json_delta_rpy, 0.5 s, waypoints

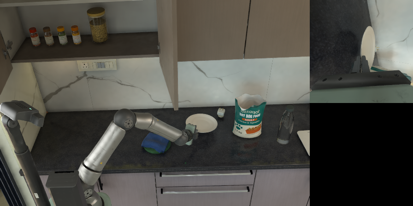R 483 -569 74, 76 -41 -50, 44 -24 86, 4. Camera -1010 -435 1452, 79 5 -61, 2 -100 -5

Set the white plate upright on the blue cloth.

{"arm": {"position": {"x": -16.5, "y": 34.4, "z": 56.5}, "rotation": {"roll": -0.9, "pitch": -1.5, "yaw": 2.5}, "grip": 0.00}}
